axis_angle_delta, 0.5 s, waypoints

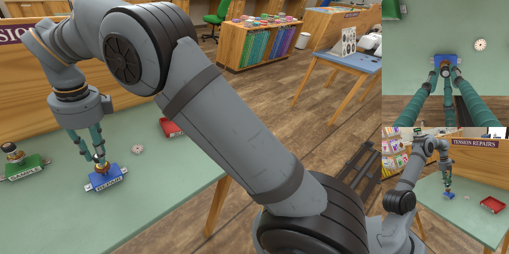R 619 275 980, 0 0 -100, 68 -73 0, 30. Base. Camera 200 292 1400, 58 -49 -65, -59 -80 7

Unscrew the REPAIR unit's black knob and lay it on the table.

position: 0.2 -0.1 0.1; rotation: 0.01 -0.01 1.00 63.0; gripper: 1.9
base: 0.0 0.0 0.0
